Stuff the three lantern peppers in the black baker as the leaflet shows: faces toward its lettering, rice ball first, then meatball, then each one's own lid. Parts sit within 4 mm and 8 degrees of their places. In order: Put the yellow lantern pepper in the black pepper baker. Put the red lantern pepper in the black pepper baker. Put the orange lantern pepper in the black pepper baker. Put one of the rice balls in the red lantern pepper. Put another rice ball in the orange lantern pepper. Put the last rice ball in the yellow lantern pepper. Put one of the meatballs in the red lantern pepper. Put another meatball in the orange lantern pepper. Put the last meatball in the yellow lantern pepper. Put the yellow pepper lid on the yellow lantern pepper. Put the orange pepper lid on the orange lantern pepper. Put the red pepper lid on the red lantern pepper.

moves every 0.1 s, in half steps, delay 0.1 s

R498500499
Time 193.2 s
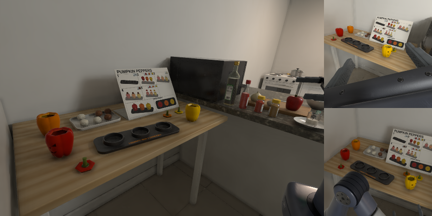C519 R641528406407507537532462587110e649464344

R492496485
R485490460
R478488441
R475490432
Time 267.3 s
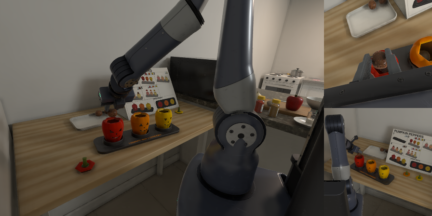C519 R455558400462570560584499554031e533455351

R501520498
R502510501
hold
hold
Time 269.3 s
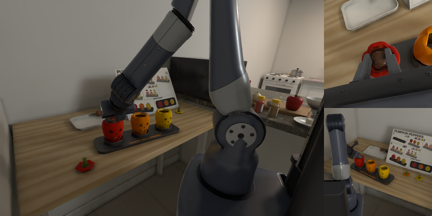C519 R454569399461570560584499555031e525458353

R502498501
R502498501500500500510
R502498501500500500504
hold
R502496501
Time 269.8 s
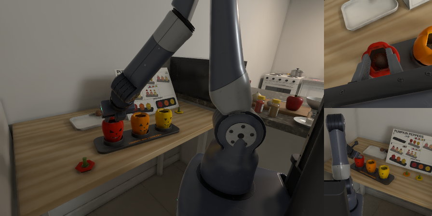C519 R454568399461570560584499555035e525458353

R502492501
R500484500
R499476502
R502482501
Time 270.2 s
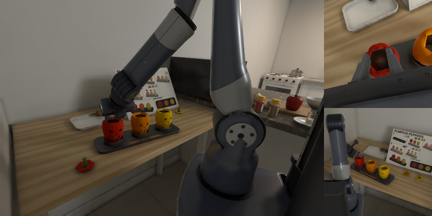C519 R454566399461570560584499555035e527457352

R502494501
hold
hold
R491486529500504500514
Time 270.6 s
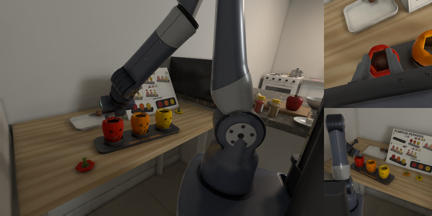C519 R454564399461570560584499555035e528457352

R478476558500508500500
R469488581500512500500
R465502594502514501500
R463512602502512501500
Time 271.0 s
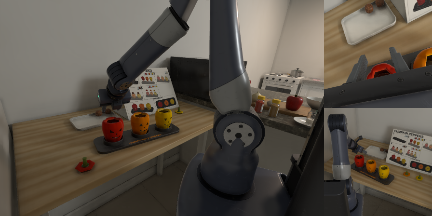C519 R449562413466570562587499549049e525458355

R462516597500510500500
R462518597500510500500
R463518595502510501500
R462518599502508501500
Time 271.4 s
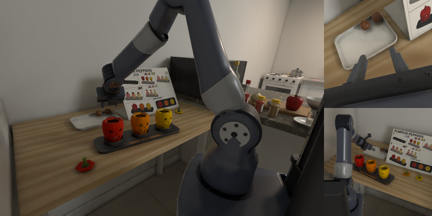C519 R441566435471570565591499542049e514465366

R462520597502508501500
R465522594502508501500
R466524592500506500500
R470526579499504502500
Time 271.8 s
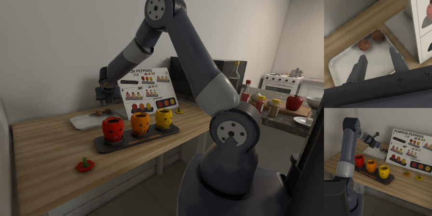C519 R433571456476570567593498536049e503475378

R475526561501504502500
R488514534502502501500
hold
hold
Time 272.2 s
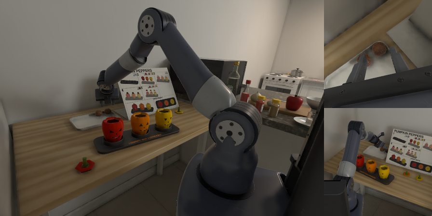C519 R429576467477570567594499534049e497484386

hold
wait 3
R501498496
hold
R502498499
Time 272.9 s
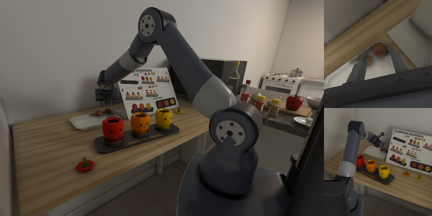C519 R429576467477570567594499534049e497484386

hold
hold
R496504505500516500500
R493508510500532500500
R490512512500538500500
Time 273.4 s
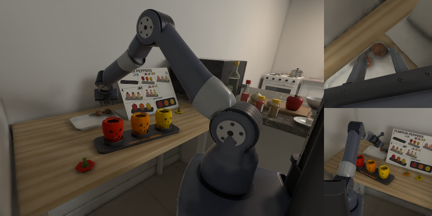C519 R428576468482570569596499526049e496485386

R492512512500538500500
R494514513500538500500
R495516515502536501500
R498522520502530501500
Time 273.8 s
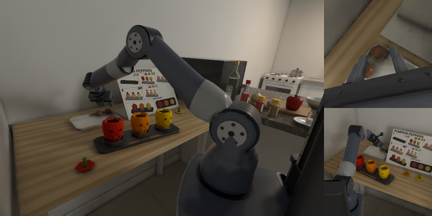C519 R426579471503570571600499498049e488496388

R499526525500520500500
R500526527
R503522524
R504512514
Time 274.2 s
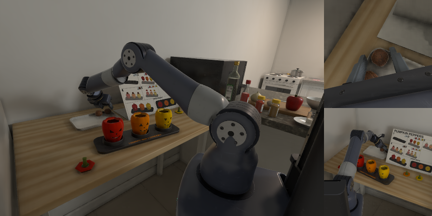C519 R426585476512570571599499485049e483507391

hold
R500498500
hold
R501498498500500500478
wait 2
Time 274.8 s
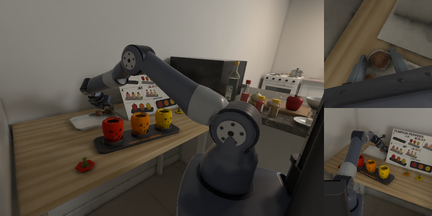C519 R426586477511570571599499485049e483509392

R502498501
hold
hold
R503494497
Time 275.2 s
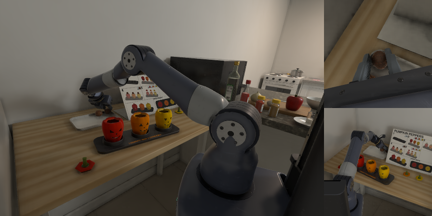C519 R426586477511570571599499485031e483509392

R509472490499496502500
R519450479499490502500
R539442460500484500500
R558444440501478498500
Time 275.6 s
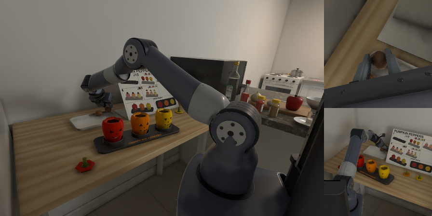C519 R428581475508570571599499489031e486502391

R568450429500476500500
R568458427500478500500
R571460425498478499500
R571464425498476499500
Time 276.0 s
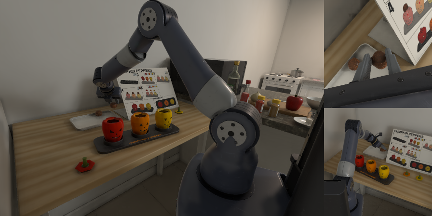C519 R441570461496569572600499507031e500479380

R570464427498476499500
R573464426501476498500
R571464425501476498500
R571464425498476499500
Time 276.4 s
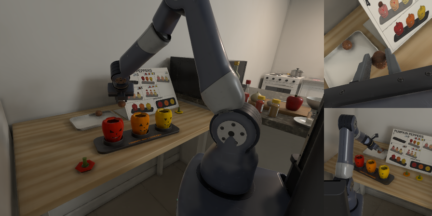C519 R456562444483570570597499525031e518463369

R571468423498476499500
R573474424500476500500
R568488429500478500500
R558504438498480499500
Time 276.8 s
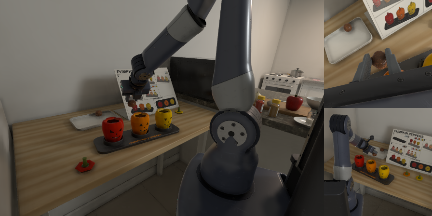C519 R471555427470570565590499543031e539455355

R540522458499484498500
R522536477501488498500
R509538490500492500500
R503530497
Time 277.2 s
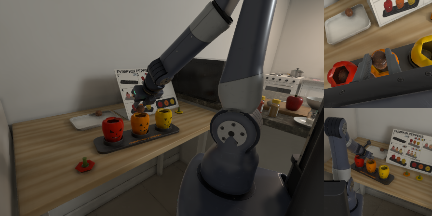C519 R480559417463570561584498554031e547453350

hold
R499504502
hold
R500500500
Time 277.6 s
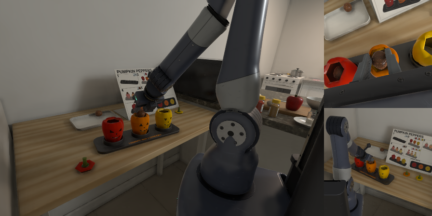C519 R481563416462570560583499555031e544454352

hold
R500502500
R501510502
R499520502500502500500
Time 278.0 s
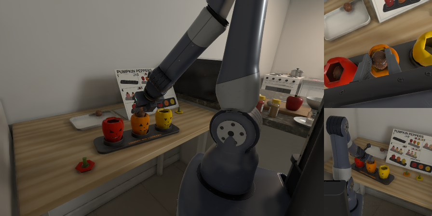C519 R480564416462570560583499555031e544454352

R499522502
R500516500
R501508498
hold
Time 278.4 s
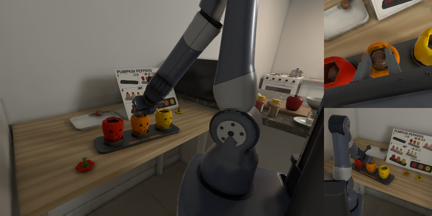C519 R480568416462570560584498555031e539455355

R502500501
hold
R502500501500500500510
R500500500500500500504
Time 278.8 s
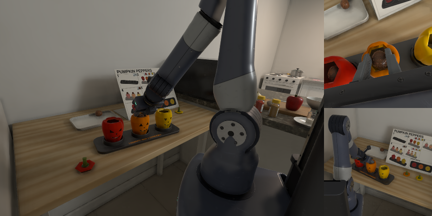C519 R480568416462570560584498555031e539455355

hold
R500496500
R500492500
R500484500
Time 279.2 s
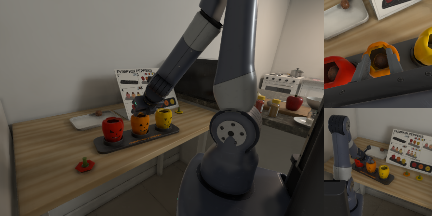C519 R480567416462570560584498555035e539455355

R500476500
R500482500
hold
hold
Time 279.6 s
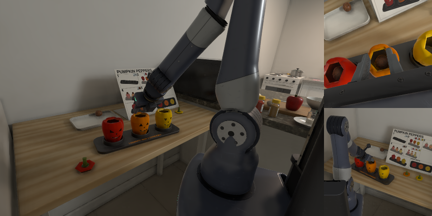C519 R480564416462570560584498555035e543454353

hold
hold
R501500502
hold
R501500502
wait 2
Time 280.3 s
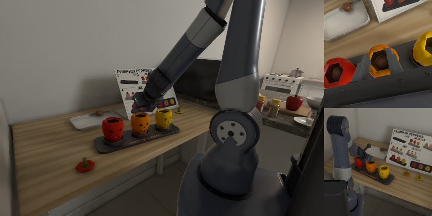C519 R480564417462570560584498555035e543454353

hold
R474486517500504500514
R444478533500506500500
R422488545500508500500
R411502552500510500500
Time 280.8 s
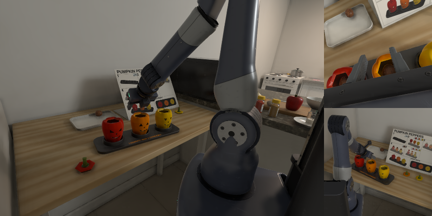C519 R472561422464570562586498552049e540454355

R406514555500510500500
R406518555500510500500
R408518556499512502500
R408518556501512502500
